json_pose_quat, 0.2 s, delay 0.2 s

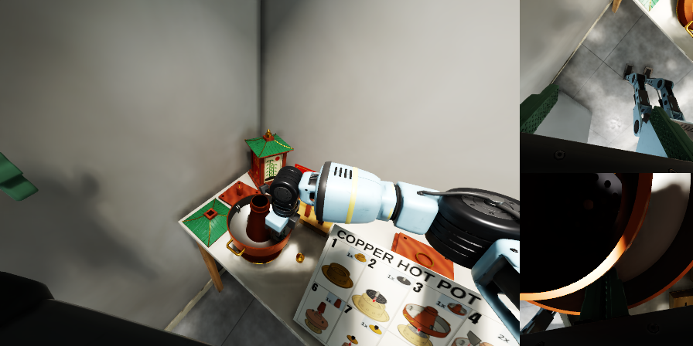R 465 16 126, 1 1 -100, 90 -44 1, 3. L 240 399 466, 0 0 -100, 0 -100 0, 110. Base. Camera 146 17 613, 77 16 -62, 20 -98 0
{"right": {"position": [0.465, 0.016, 0.126], "rotation": [0.000, 0.848, 0.530, 0.005], "gripper": 0.003}, "left": {"position": [0.240, 0.399, 0.466], "rotation": [0.000, 1.000, 0.000, 0.002], "gripper": 0.110}, "base": [0.000, 0.000, 0.000]}

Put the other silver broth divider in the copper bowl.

{"right": {"position": [0.465, 0.016, 0.129], "gripper": 0.018}, "left": {"position": [0.241, 0.399, 0.466]}}
